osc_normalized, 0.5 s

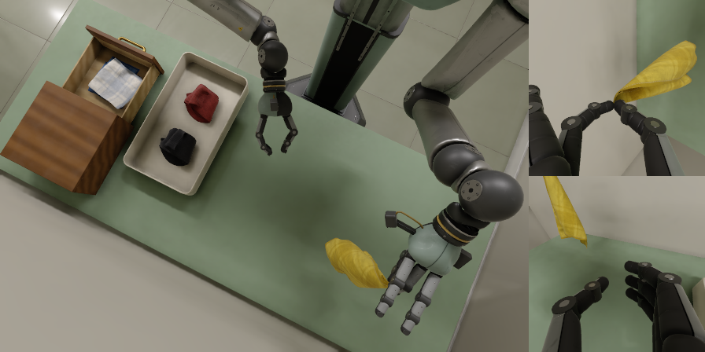R 440 -63 996, 80 46 -38, 50 -87 0, 23, tips 0 -21 145, 23 20 147, 0 20 147, -23 20 147. L 616 275 1190, 74 -1 -67, -66 15 -73, 0, tips 0 5 145, 23 -102 129, 0 -12 144, -23 -104 128. Base. Camera 622 -5 1783, -12 -6 -99, -46 89 0

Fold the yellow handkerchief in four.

[0.000, 0.000, 0.000, 0.000, 0.000, 0.000, 0.63, 0.000, 0.000, 0.000, 0.000, 0.000, 0.000, 0.000, 0.000, 0.000, 0.000, 0.000, 0.000, -0.039, -0.206, 0.038, -0.305, -0.087, 0.362, 1.00, 0.000, 0.000, 0.000, 0.000, 0.000, 0.000, 0.000, 0.000, 0.000, 0.000, 0.000, 0.000, 0.000, 0.000, 0.000]
